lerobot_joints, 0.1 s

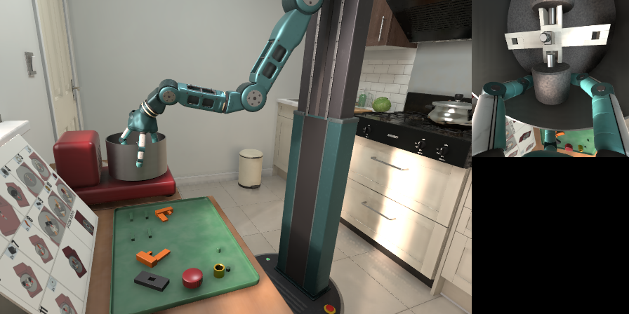R joints 22 21 79 -18 -54 -150, 554 -216 146, 17 -5 -99, -68 71 -15, 71, tips 0 -37 152, 37 21 156, -45 26 153. Torso joints 796. Base. Camera 824 664 445, -58 -75 -31, -80 60 4
{"j1.pos": 21.8, "j2.pos": 20.6, "j3.pos": 79.2, "j4.pos": -18.0, "j5.pos": -54.0, "j6.pos": -149.6, "grip.pos": 48, "thumb_x.pos": 0.0, "thumb_y.pos": -37.0, "thumb_z.pos": 152.1, "index_x.pos": 36.6, "index_y.pos": 21.2, "index_z.pos": 155.7, "middle_x.pos": -45.0, "middle_y.pos": 26.0, "middle_z.pos": 152.5, "t1.pos": 795.6, "forward.pos": 0.0, "left.pos": 0.0, "turn_left.pos": 0.0}

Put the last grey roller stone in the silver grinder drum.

{"j1.pos": 21.8, "j2.pos": 20.4, "j3.pos": 77.6, "j4.pos": -18.5, "j5.pos": -52.1, "j6.pos": -148.8, "grip.pos": 38, "thumb_x.pos": 0.0, "thumb_y.pos": -27.0, "thumb_z.pos": 149.3, "index_x.pos": 23.9, "index_y.pos": 13.7, "index_z.pos": 152.9, "middle_x.pos": -45.1, "middle_y.pos": 26.5, "middle_z.pos": 152.5, "t1.pos": 795.8, "forward.pos": 0.0, "left.pos": 0.0, "turn_left.pos": 0.0}
